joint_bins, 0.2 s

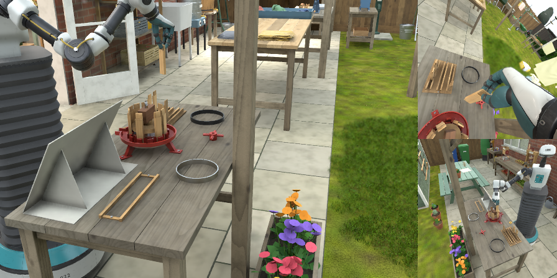R joints 35 44 101 53 -96 -3, 518 -416 1170, 1 0 -100, 97 26 1, 2, tips 15 40 124, 24 58 125, 6 56 125, -10 43 57, -22 41 52. Torso joints 461. Base. Camera -279 -1993 1509, 50 77 -40, 84 -55 -1

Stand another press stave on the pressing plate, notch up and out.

117 161 120 176 145 98 1 128 128 128 128 128 128 128 128 128 128 128 128 128 128 128 128 128 128 128
